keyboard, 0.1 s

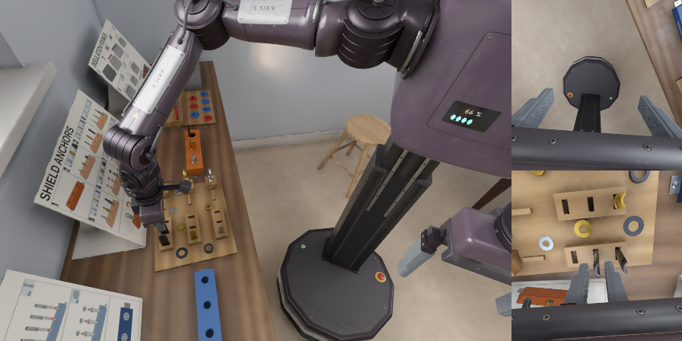R -226 646 377, 0 100 -1, 25 -1 -97, 20. L 275 345 120, 0 100 0, -92 0 39, 110. Base. Camera 730, 4 75 67, 100 -5 0

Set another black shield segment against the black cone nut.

R> d1 x18
